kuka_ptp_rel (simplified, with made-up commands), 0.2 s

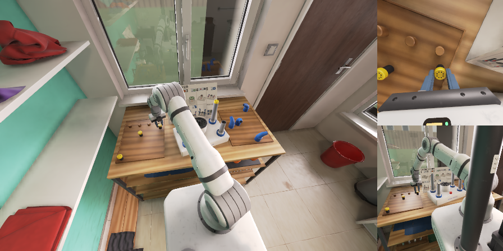R joints -20 60 73 0 47 0, 684 227 54, 0 1 -100, 34 -94 -1, 29. Torso joints 521. Base. Head -12 49. Camera 1 135 790, 64 -13 -75, -20 -98 0

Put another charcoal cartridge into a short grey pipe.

PTP_REL {A1 0.03, A2 -2.59, A3 0.75, A4 -0.02, A5 1.85, A6 -0.01}
GRIP(18.5)
